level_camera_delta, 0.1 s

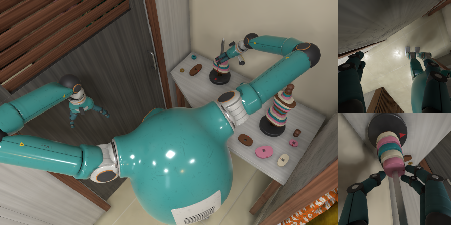R 193 959 989, -47 79 39, -76 -13 -64, 37, tips 0 -28 145, 12 31 147, -12 20 145. L -426 828 552, -9 100 4, 96 8 27, 126, tips 0 75 145, 12 -74 147, -12 -74 147. Base. Camera 1113, -9 82 56, 99 10 0

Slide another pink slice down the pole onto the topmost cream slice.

R504489495500492498510t500493500i500506500m500510500 L500500500 B500500500
